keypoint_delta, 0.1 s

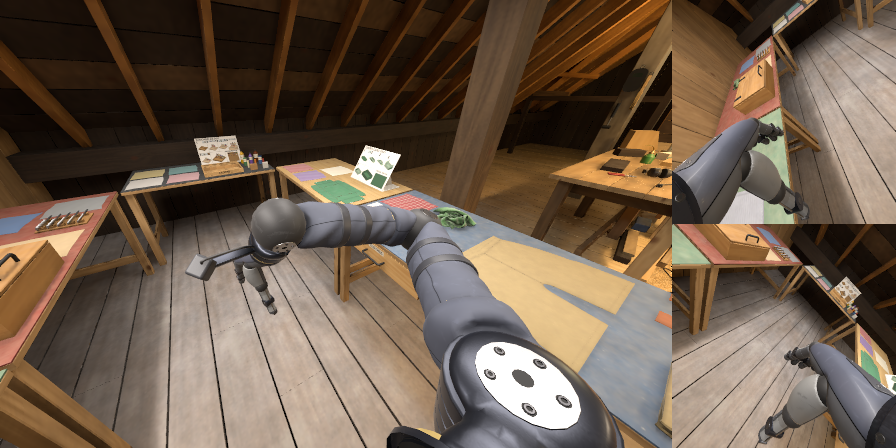R -163 349 328, 0 100 0, -71 0 71, 96, tips 15 -12 123, 21 106 124, 4 106 125, -13 107 122, -28 104 102. L -510 338 40, 0 100 0, 71 0 -71, 96, tips 15 12 123, 21 -106 124, 4 -106 125, -13 -107 122, -28 -104 102. Base. Head -45 30. Camera 1454, 0 50 87, 100 0 0

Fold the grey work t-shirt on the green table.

R498500500500500500500500500 L499501500499499500499499500 B519501552 E501500
